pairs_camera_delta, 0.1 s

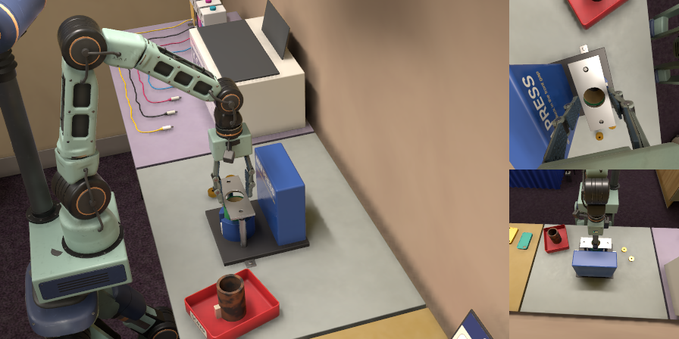R -51 55 1820, 5 80 60, -96 20 -19, 62. Base. Camera 1279, -5 -80 -60

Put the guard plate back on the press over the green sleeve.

position x=+0 y=+2 z=+1 grip=-9 | base forward=+0 left=+0 turn_left=+0.0
